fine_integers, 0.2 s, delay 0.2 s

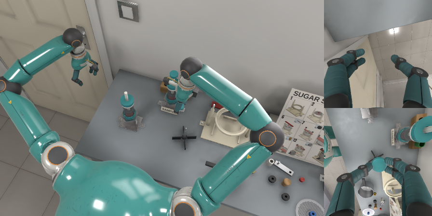R 434 -95 1082, 1 9 -100, 100 -6 0, 25, tips 0 -20 145, 12 22 146, -12 21 146. L 479 343 1011, 0 0 -100, -96 26 0, 59, tips 0 39 145, 12 -38 147, -12 -37 146. Base. Camera -115 -205 1977, 49 16 -86, 33 -94 1
43440,-9524,108185,-22373,-21124,-1076,2460,0,-2011,14495,1151,2175,14627,-1152,2143,14602,47884,34314,101096,-19063,24961,80,5949,0,3890,14515,1152,-3795,14658,-1152,-3743,14628,0,0,0

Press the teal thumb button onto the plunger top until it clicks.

42687,1003,113016,-21655,-21801,-983,980,0,-109,13795,1151,576,14126,-1152,644,14102,47887,34358,101108,-19064,24960,68,5954,0,3914,14516,1151,-3861,14660,-1151,-3743,14634,-8,-24,-1
